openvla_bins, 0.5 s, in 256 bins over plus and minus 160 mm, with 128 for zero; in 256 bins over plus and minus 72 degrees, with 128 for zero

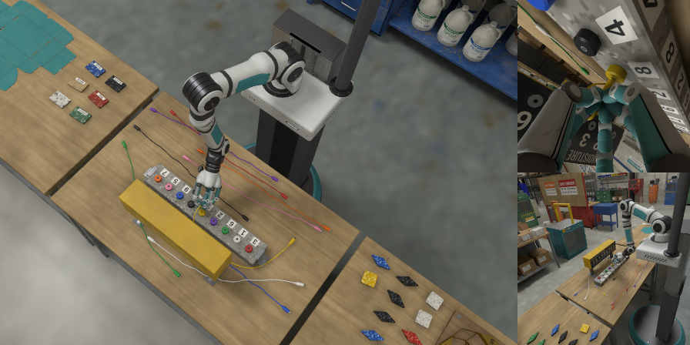R -223 130 1981, -27 93 26, 87 35 -35, 7, tips 0 -12 145, 10 -4 144, 7 8 144, -5 11 145, -10 -5 145. Base. Camera 1965, 6 -42 -90

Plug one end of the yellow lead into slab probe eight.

128 132 136 128 128 128 0 128 128 128 128 128 128 128 128 128 128 128 128 128 128 128 128 128 128
